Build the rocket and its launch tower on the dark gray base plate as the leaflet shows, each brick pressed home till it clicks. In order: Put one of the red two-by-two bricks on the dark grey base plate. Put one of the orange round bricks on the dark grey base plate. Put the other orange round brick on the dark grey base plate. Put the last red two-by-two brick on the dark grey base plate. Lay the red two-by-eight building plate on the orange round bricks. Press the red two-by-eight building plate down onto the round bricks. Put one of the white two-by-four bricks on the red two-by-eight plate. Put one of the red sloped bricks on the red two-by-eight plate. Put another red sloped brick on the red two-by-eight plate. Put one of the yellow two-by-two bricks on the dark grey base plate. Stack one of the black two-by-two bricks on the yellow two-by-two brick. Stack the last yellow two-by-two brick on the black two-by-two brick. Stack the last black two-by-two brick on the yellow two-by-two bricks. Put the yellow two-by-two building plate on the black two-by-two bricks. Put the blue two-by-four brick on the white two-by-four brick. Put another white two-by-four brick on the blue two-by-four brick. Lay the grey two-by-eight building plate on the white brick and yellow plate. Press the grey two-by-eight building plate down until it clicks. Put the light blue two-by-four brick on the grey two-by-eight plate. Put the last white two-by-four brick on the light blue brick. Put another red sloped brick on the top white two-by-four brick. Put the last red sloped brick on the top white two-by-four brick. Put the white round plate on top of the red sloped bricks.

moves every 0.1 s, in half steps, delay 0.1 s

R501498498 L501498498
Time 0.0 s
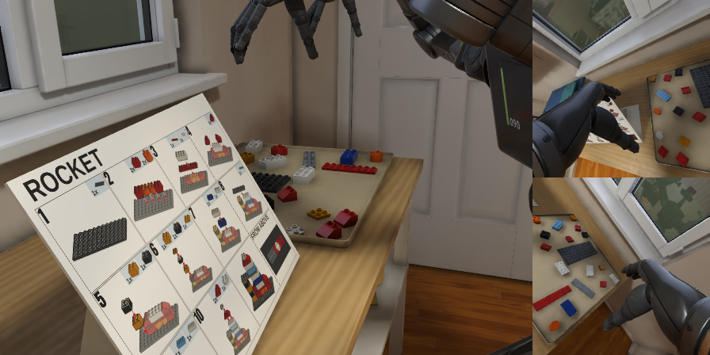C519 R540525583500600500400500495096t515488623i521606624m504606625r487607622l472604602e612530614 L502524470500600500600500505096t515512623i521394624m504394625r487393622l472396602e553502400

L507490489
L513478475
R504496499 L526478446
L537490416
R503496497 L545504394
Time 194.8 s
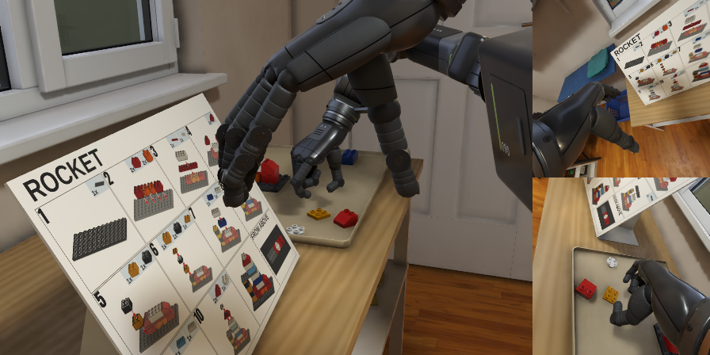C519 R521593486499600500417499445026t516518607i516574608m506544574r490540566l479539559e576526569 L507534341500600500599500489096t515512623i521394624m504394625r487393622l472396602e579534301

Ri500501500
hold
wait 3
R500498503
hold
hold
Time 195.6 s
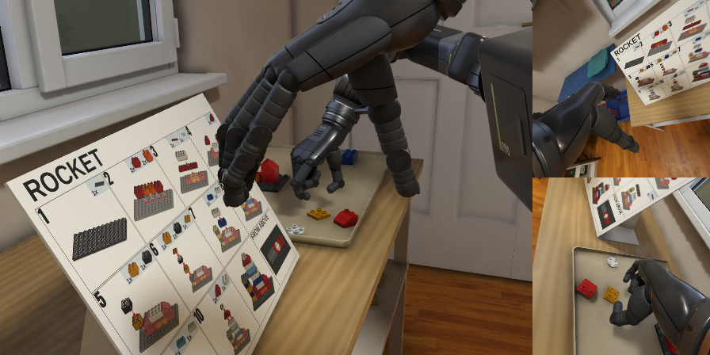C519 R521593486500600500417500445026t516518607i516576608m506544574r490540566l479539559e575526569 L507534341500600500599500489096t515512623i521394624m504394625r487393622l472396602e580534301

hold
R501506502
R501514502501500502500e493502495
R501526502e492504496 Le500500500
R501530502
R501534502
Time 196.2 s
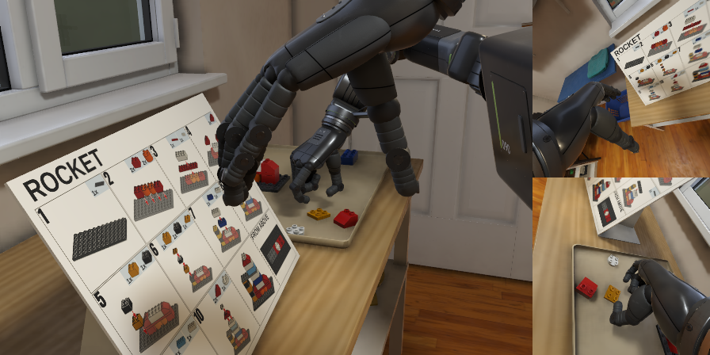C519 R521595486500600500417500445026t516518607i516576608m506544574r490540566l479539559e574526568 L507533341500600500599500489096t515512623i521394624m504394625r487393622l472396602e580533301

R500526500
R501520502
R501514502t500503500i500497500
R501508502t501505500i501495500
Ri501495500
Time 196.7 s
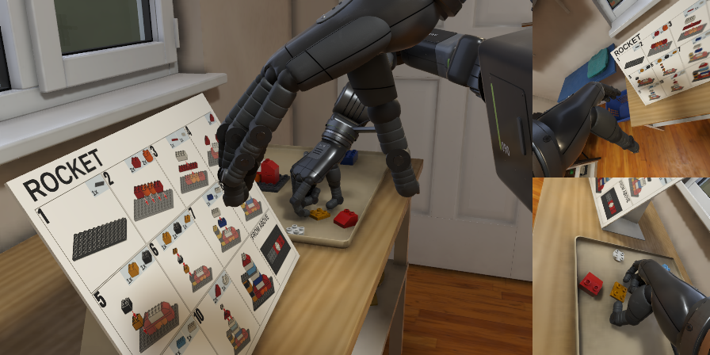C519 R521602486500600500417500445026t516519607i516575608m506544574r490540566l479539559e573529568 L507534341500600500599500489096t515512623i521394624m504394625r487393622l472396602e580534301

Ri500495500
Rt500501500i500495500
Rt500501500i501495500
Rt500503500i501495500
Rt500504500i500495500
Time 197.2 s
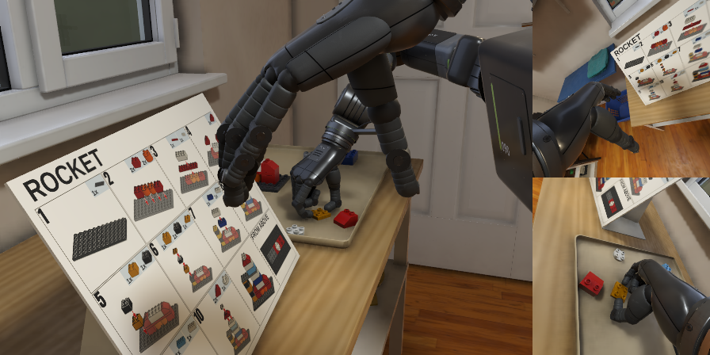C519 R521603486500600500417500445017t517523607i517567608m506544574r490540566l479539559e572530568 L507534341500600500599500489096t515512623i521394624m504394625r487393622l472396602e580534301

Rt500502499i500498499r500500499
Rt500503498i500496497m500500498r500500498l500500499
Rt500504498i501495497m500500497r500500497l500500497
Rt500506498i501492497m500500497r500500497
R501496502t500506498m500500497r500500497l500500498
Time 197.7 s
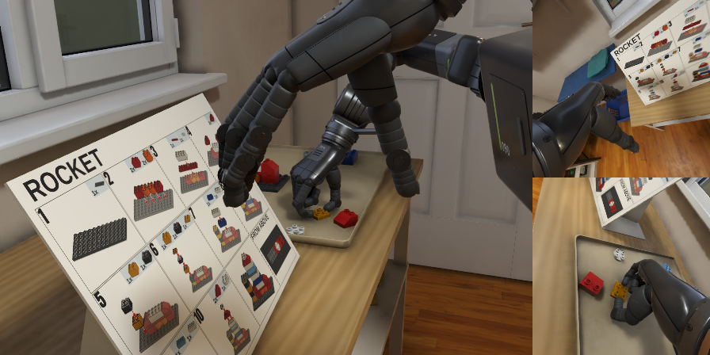C519 R521603486500600500417500445016t517525607i517567608m506544572r490540564l479540557e573530568 L507534341500600500599500489096t515512623i521394624m504394625r487393622l472396602e580534301

R501492502t500507498i501491497m500500497r500500497l500500498
R500484503500502500500
R495468507500504500500t500509496i502490496m500500497r500500497l500501498
R484456519500508500500
R461452546498516501500t500510496i502489495m500500497r500501497l501501498
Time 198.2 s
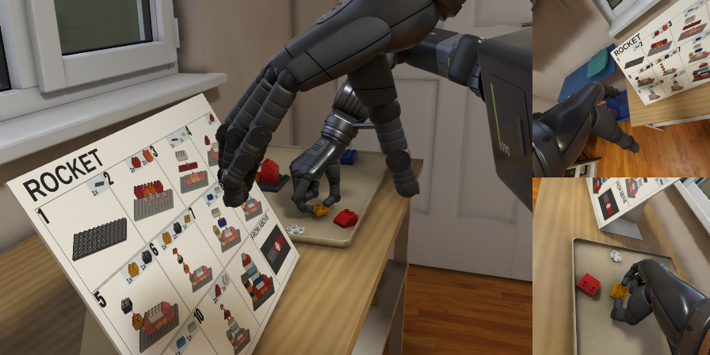C519 R520599487500600500416500446015t517525608i517566609m506544568r490540560l479540554e573529568 L507534341500600500599500489096t515512623i521394624m504394625r487393622l472396602e580534301

R436458573500528500500e528484508
R420462591500538500500m500500497l500501498e525486508
R415464595500542500500e513486502
R415464595500546500500m500501498r499501499
R415462595500550500500
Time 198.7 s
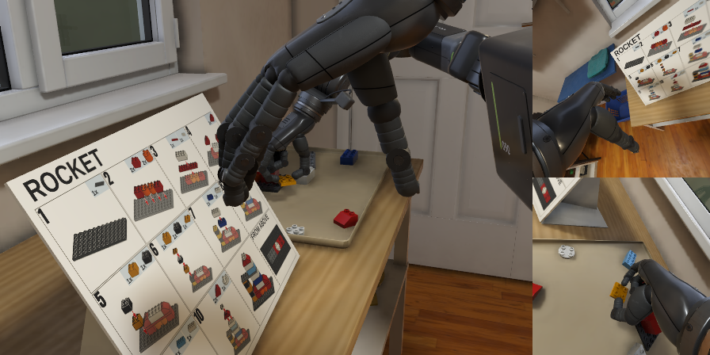C519 R504590505500600500405500470015t517525608i517566609m506544564r490541557l478542552e579525570 L507534341500600500599500489096t515512623i521394624m504394625r487393622l472396602e580534301

R417462594500552500500
R417462594501550502500r500501499l500500499
R417464594501548502500e467480486
R417464591501546502500e465478480
R419464590501542502500e458480478
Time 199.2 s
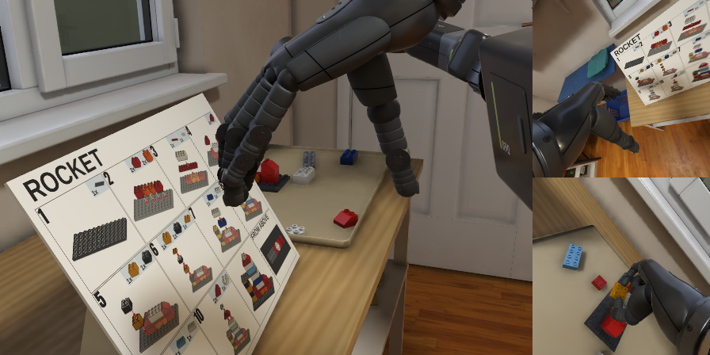C519 R484581527500600499400501510016t517525608i517566609m506545563r490542556l478542551e575523568 L507534341500600500599500489096t515512623i521394624m504394625r487393622l472396602e580534301

R426468583501534502500e459484477
R441484566501524502500
R461500546501516502500
R479512525
R493510511
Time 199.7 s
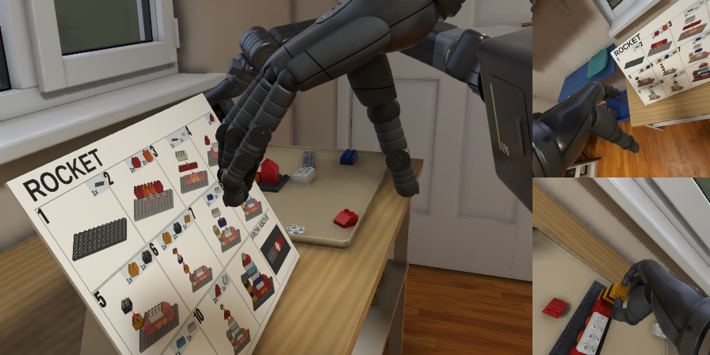C519 R469578543500600499405500532016t517525608i517566609m506545563r490542556l478542551e567519563 L507534341500600500599500489096t515512623i521394624m504394625r487393622l472396602e580534301

hold
R503502500
hold
hold
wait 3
R504498505482500507500
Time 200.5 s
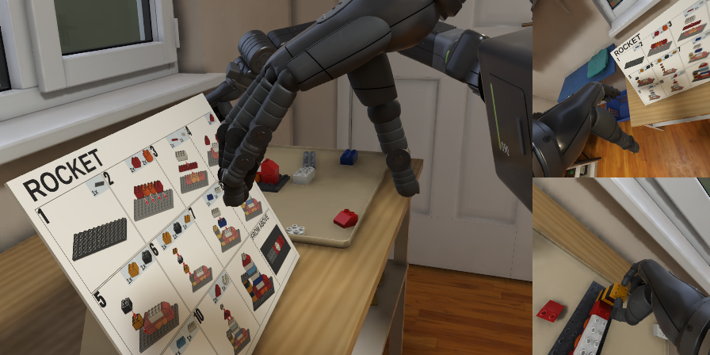C519 R469579543500600500405500532016t517525608i517566609m506545563r490542556l478542551e566520563 L507534341500600500599500489096t515512623i521394624m504394625r487393622l472396602e580534301

R504500507466498513500
R503506510469498513500
R501510507481498508500
R501510502494500502500
R502508499502500499500
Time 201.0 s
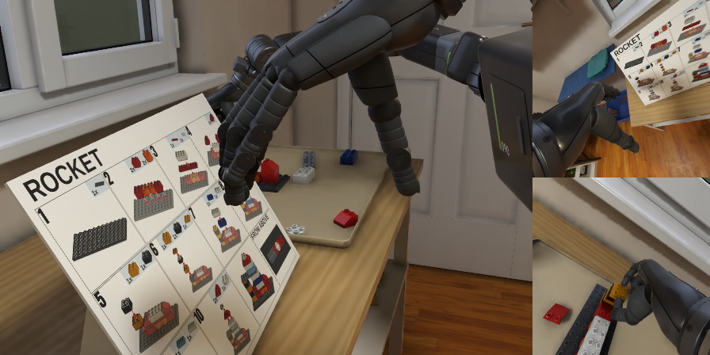C519 R469580544493598483405499531016t517525608i517566609m506545563r490542556l478542551e571524567 L507533341500600500599500489096t515512623i521394624m504394625r487393622l472396602e580534301

R500502494
R499496493
R503498497
R508500504
R508500509
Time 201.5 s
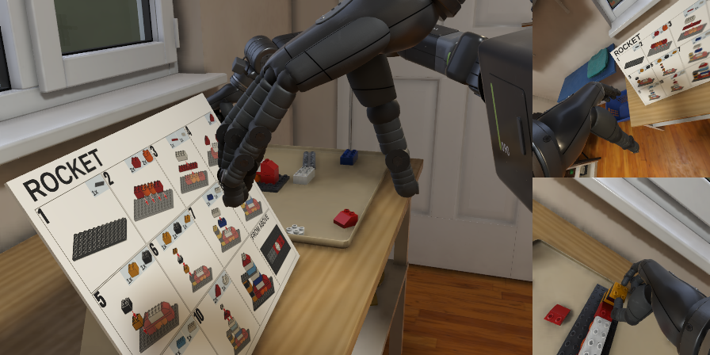C519 R468581543494598484405499531016t517525608i517566609m506545563r490542556l478542551e570524566 L507534341500600500599500489096t515512623i521394624m504394625r487393622l472396602e580534301

R502500512
R496500501
R494502492
R499508490
R506514498
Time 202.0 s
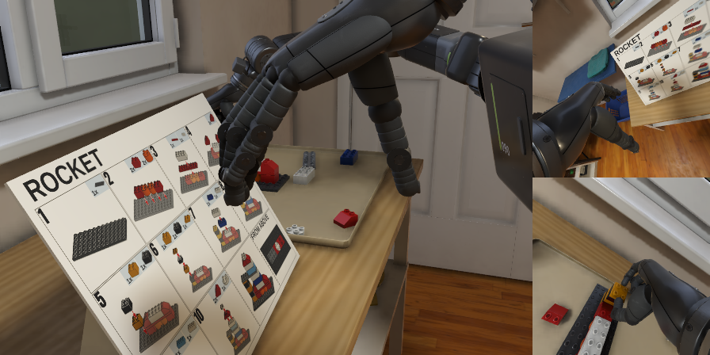C519 R468581544494598484405499531016t517525608i517566609m506545563r490542556l478542551e570525566 L507533341500600500599500489096t515512623i521394624m504394625r487393622l472396602e580534301

R508520501
R508522501e500498500
R508524501
hold
R506514500
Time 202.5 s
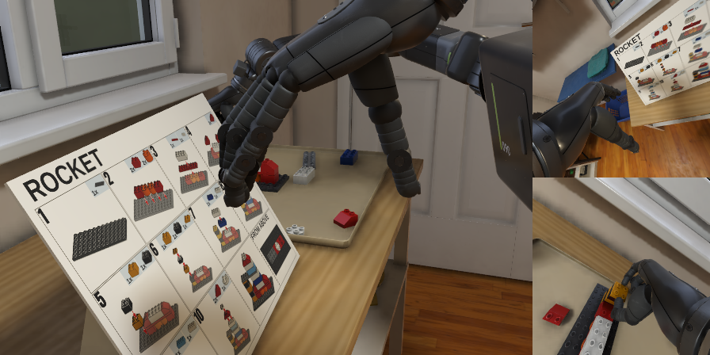C519 R468582544493598484405498531016t517525607i517567608m506545563r490542556l478542551e571524566 L507534341500600500599500489096t515512623i521394624m504394625r487393622l472396602e580534301

R504504502
R504500502
R504500502500500500500
hold
hold
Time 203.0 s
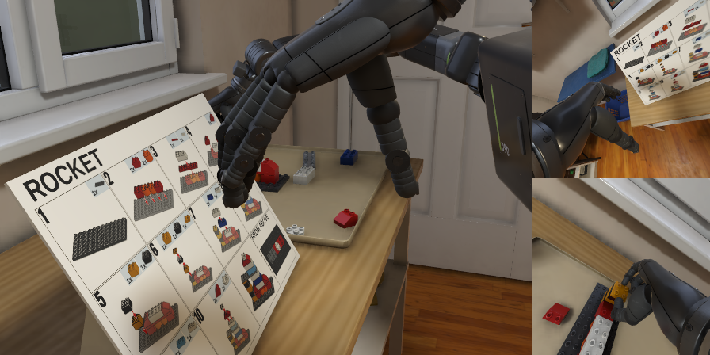C519 R469582544494598484405499531016t517525607i517567608m506545563r490542556l478542551e571524566 L507534341500600500599500489096t515512623i521394624m504394625r487393622l472396602e580534301

hold
R501500502t500505498i501494498
R501498502t500500499i500499500
Rt500499500i500501500
R503496500t500498500i500502500
R503496500t500497500i500503500
R503490500t499497500i499503500
R501470502t499494500i499508500m500499504r500500503l500499503
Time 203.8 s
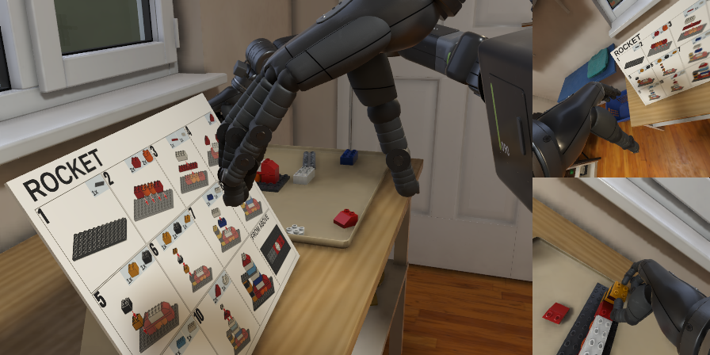C519 R469582544494598484405499531019t517523607i517569608m506545563r490542556l478542551e571524566 L507534341500600500599500489096t515512623i521394624m504394625r487393622l472396602e580534301

R500452500t499496500i499506500m500500506r500499504
R500458500i500504499m500500506r500497504l501498506
Rm500500506r500499505
R503496500m500499505r500500504l500500503
Rm500499504r500501503l500500502
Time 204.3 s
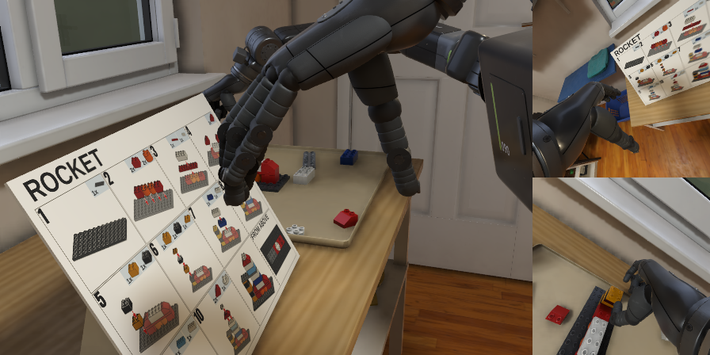C519 R469575544493598484405499531027t516518607i516576608m506544570r490540561l478539556e571523566 L507533341500600500599500489096t515512623i521394624m504394625r487393622l472396602e580534301

Rr500500502l500500502
Rt500500501i500501503m500500502
Rt501496508i500507511m499501512
Rt503486515i502518516m499510531
Rt499476515i504523513m499539546r500500501
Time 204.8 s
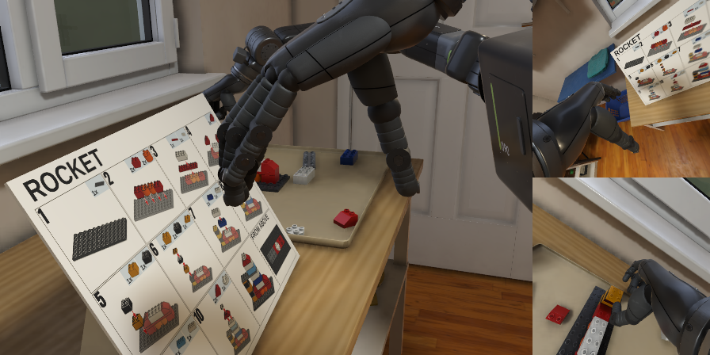C519 R469575544493598484405499531032t517515612i516581616m506543582r490540565l478539559e571523566 L507534341500600500599500489096t515512623i521394624m504394625r487393622l472396602e580534301

Rt498477508i507520505m501559537
Rt500485502i504508501m501544518
Rt499494499i503504499m501525501
Rt499497499m501511499
Rm500507500
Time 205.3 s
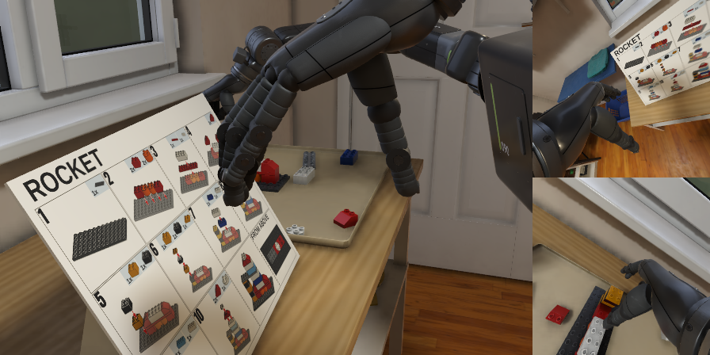C519 R469575544493598484405499531096t516489624i523605625m506601625r490540566l478539559e571523566 L507534341500600500599500489096t515512623i521394624m504394625r487393622l472396602e580534301

hold
R503494500t500507501i500493501m500496500
R513478502t500513501i500487501m500490500
R529464510502500499500t500516501i500485501m500488500
R561470522504502499500t500513500i500487500m500488500
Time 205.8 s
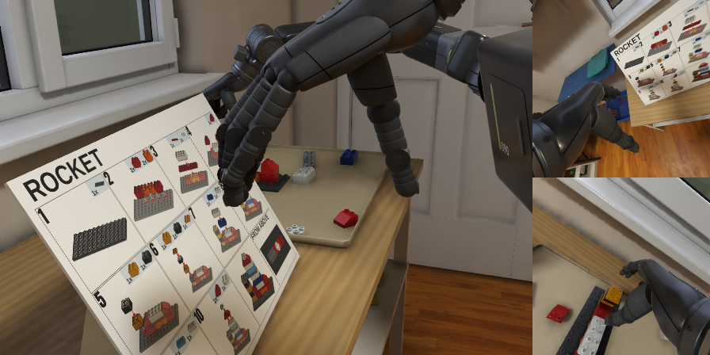C519 R470573544493598484405499531084t515498624i523595625m506599625r490540566l478540559e572523567 L507534341500600500599500489096t515512623i521394624m504394625r487393622l472396602e580534301

R592490532t500513500i500487500m500488500
R613508538506502498500t500514500i500488500m500488500
R619516541506500498500t500507500i500495500m500488500
R619520541507500496500t500504500i500495500m500494500
R619522541506502495500t500502500m500495500
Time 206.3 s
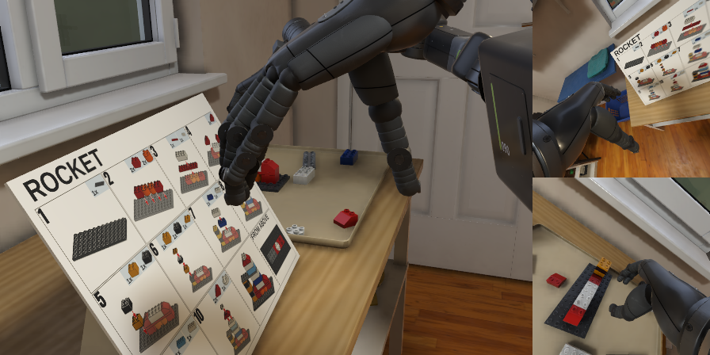C519 R492573552494599489405498532049t515515624i523579625m506580625r490540566l478540559e591528573 L507533341500600500599500489096t515512623i521394624m504394625r487393622l472396602e580534301

R616520538508502494500t500501500i500499500m500499500
R617520540509502495500t500507499i500497499m500496499r500500499l501500499
R617520540509502495500t499500500i501500500m500499500r500500501l501500500e609572484
R617520540506502495500t500505500i500496500m500496500r500500499e607576475
R617520540506502495500t500498501i500500501m500499501r500500501e604576465
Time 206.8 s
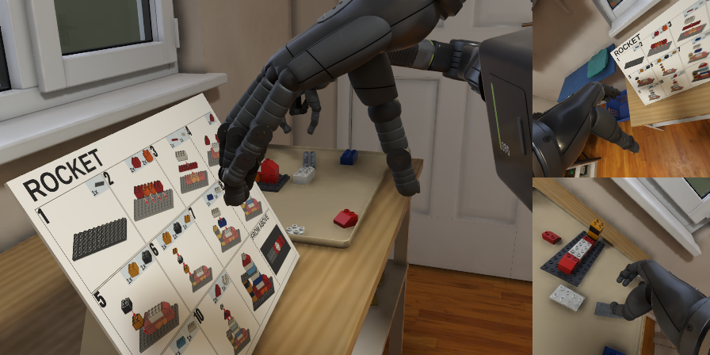C519 R520578562497600495406499534042t515519624i524576625m506576625r490540566l479539559e618543573 L507534341500600500599500489096t515512623i521394624m504394625r487393622l472396602e580534301

R614520539506502495500t500499500e602568456
R610522538m500501500e595564448
R598520532505500496500e584554447
R572528523
R543530514
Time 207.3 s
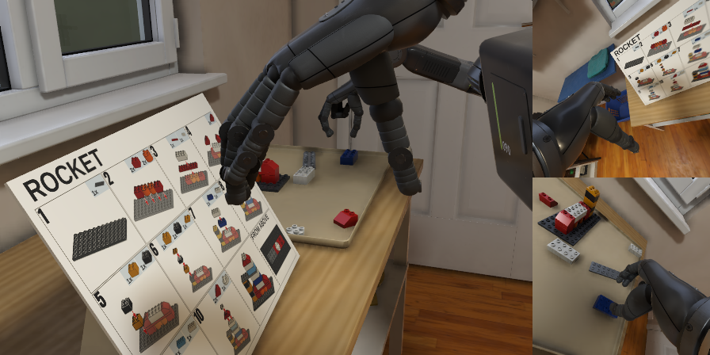C519 R546583570499600499406500535042t515518624i524575626m506576625r490540566l479539559e641559563 L508533341500600500599500489096t515512623i521394624m504394625r487393622l472396602e580534301

R516526507
R505514503
hold
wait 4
R497500500
hold
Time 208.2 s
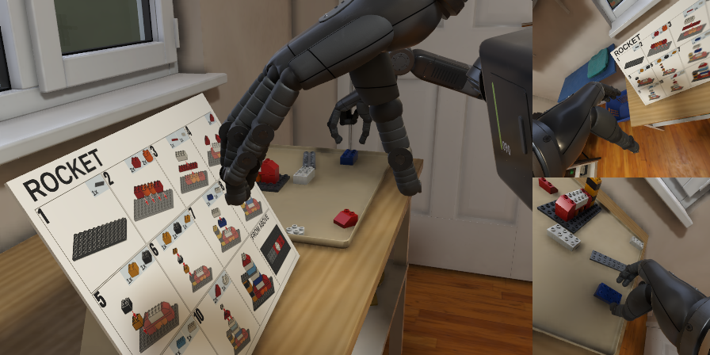C519 R549587572500600500406500535042t515518624i524575626m506576625r490540566l479539559e647562559 L507533341500600500599500489096t515512623i521394624m504394625r487393622l472396602e580534301

hold
hold
R497506497501500502500
R496514498
R497526497
R497532500
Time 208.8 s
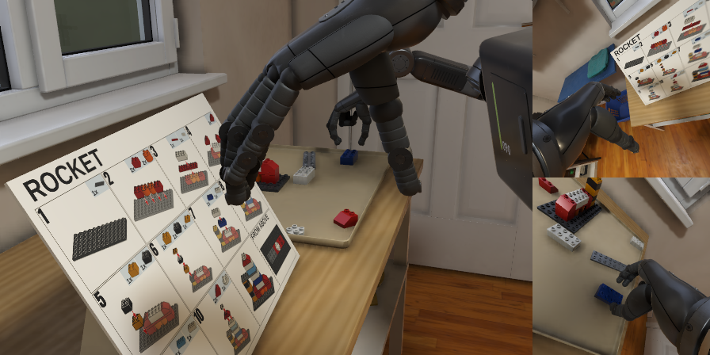C519 R549589571500600500406500535042t515518624i524575626m506576625r490540566l479539559e647562559 L507533341500600500599500489096t515512623i521394624m504394625r487393622l472396602e580534301

R499534498e505508493
R500528500t500503500i500496500m500497500e502512493
R499520498t500505500i500494500m500495500e503510495
R500514500i500494500m500495500
Rt500504500i500494500m500495500
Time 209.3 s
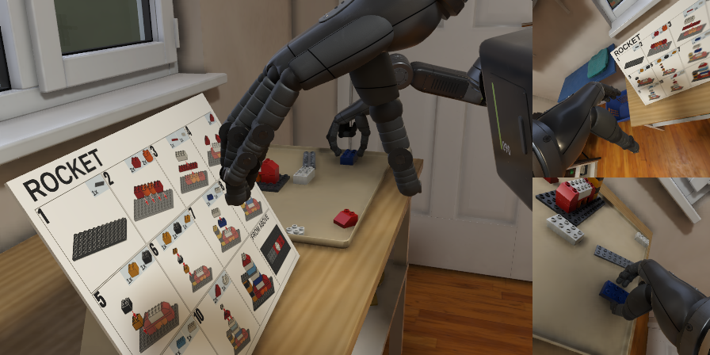C519 R548596571500600500406500535037t515520624i524572626m506573625r490540566l479539559e648564557 L507533341500600500599500489096t515512623i521394624m504394625r487393622l472396602e580534301

R500504500t500503500i500494500m500495500
Rt500503500i500493500m500495500
Rt500499500i500499499m500495500
Rt500506499i500495498m500497499
R500498500t502520495i499489497m500493497r500500497l500500498
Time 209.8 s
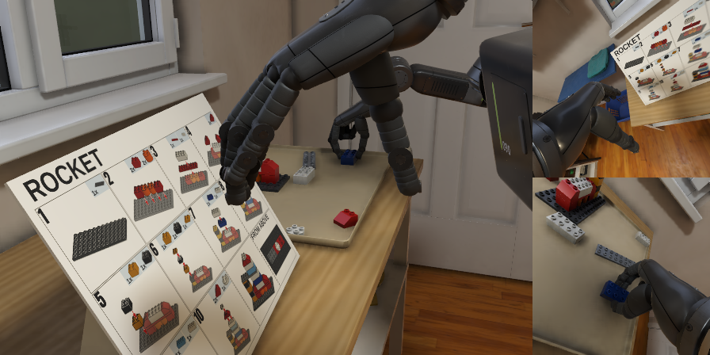C519 R548597571499600500406499535029t515522625i524566626m506567626r490540566l479539559e648564557 L507533341500600500599500489096t515512623i521394624m504394625r487393622l472396602e580534301

R495480497500496500500t503532489i498484495m500488494
R482460491500488500500t504535487i497483494m499486493r500500497l500500497
R451454473500470500500i497482493m499485493r500500497
R420462455500450500500i497481494r500500497l501501498e426462552
R400470443500432500500r500500497l501501498e406452559
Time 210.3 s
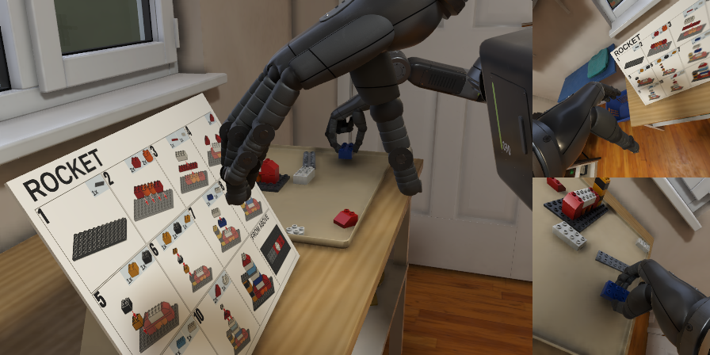C519 R545592569500600500404500527025t515525624i524565625m506566625r490540562l479540556e645561560 L508533341500600500599500489096t515512623i521394624m504394625r487393622l472396602e580534301

R397474443500424500500r500500497l500501498e395444555
R402476446500420500500
R408476450500420500500i497481493m499485494r500501497l500500498
R411476450498420501500
R411476450498420501500l500501498
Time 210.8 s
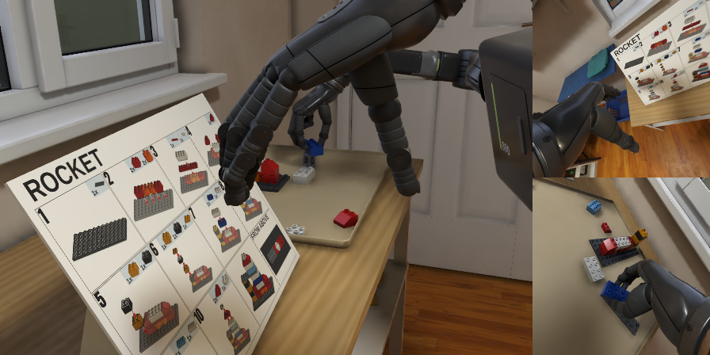C519 R522586557501600500405501468025t515525624i524565626m506566625r490540558l479541553e620546573 L507533341500600500599500489096t515512623i521394624m504394625r487393622l472396602e580534301

R409478448498420501500
R405476447500422500500r499501499l500501499
R403476444500426500500
R407478445500436503500
R426490455500452503500r500502499
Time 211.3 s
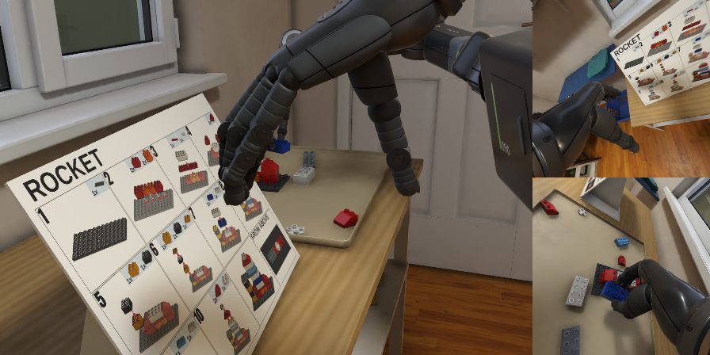C519 R500581544501600500443501418025t515525624i524565626m506566625r490542556l478542551e587527572 L507533341500600500599500489096t515512623i521394624m504394625r487393622l472396602e580534301

R450506469500470503500
R477512485498484501500
R493510495
R501504502
R501502502
